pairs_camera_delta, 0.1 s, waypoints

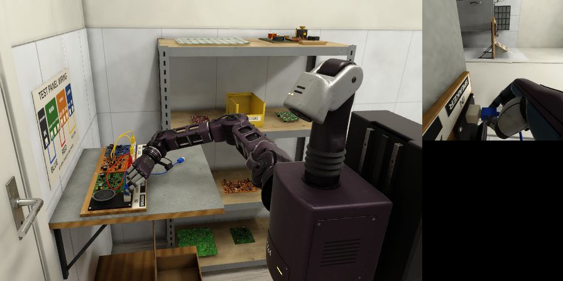R -259 149 1005, -70 71 -9, 24 12 -96, 0, tips 10 34 101, 12 56 106, 5 37 53, -8 36 47, -18 35 43. Base. Camera 1434, 2 -93 -37

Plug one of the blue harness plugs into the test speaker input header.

position x=-2 y=+8 z=+4 rotation rx=-0.3 ry=+0.2 rz=-0.4 grip=-1 thumb thumb_x=+12 thumb_y=+32 thumb_z=-21 index index_x=+14 index_y=-52 index_z=-39 middle middle_x=+0 middle_y=+0 middle_z=+0 ring ring_x=+0 ring_y=+0 ring_z=+0 little little_x=+0 little_y=+0 little_z=+0 | base forward=+0 left=+0 turn_left=+0.0
